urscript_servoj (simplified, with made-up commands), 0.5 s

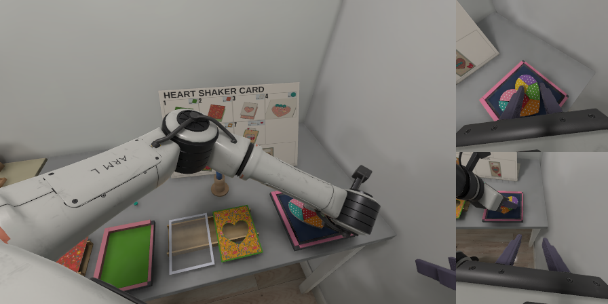R joints 49 95 -64 137 -114 44 26, 407 -302 137, 52 24 -82, 42 -91 0, 56. L joints 79 -7 -107 77 -134 71 93, 529 -117 39, 57 -6 -82, -10 -99 0, 43. Torso joints 381. Base. Head 22 44. Camera 146 31 554, 67 27 -69, 37 -93 0
right: servoj([0.8502, 1.6640, -1.1203, 2.3929, -1.9954, 0.7724, 0.4618])
right: rq_move(143)
left: servoj([1.3867, -0.1302, -1.8675, 1.3446, -2.3343, 1.2387, 1.6257])
left: rq_move(170)
set_torso([0.381])
set_base([0.000, 0.000, 0.0000])
set_head([0.3816, 0.7666])

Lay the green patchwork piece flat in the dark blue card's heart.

right: servoj([0.8515, 1.6646, -1.1188, 2.3938, -1.9929, 0.7743, 0.4612])
left: servoj([1.5160, -0.0268, -1.8136, 1.5135, -2.2427, 1.2295, 1.5095])
left: rq_move(90)
set_base([0.000, 0.000, 0.0001])
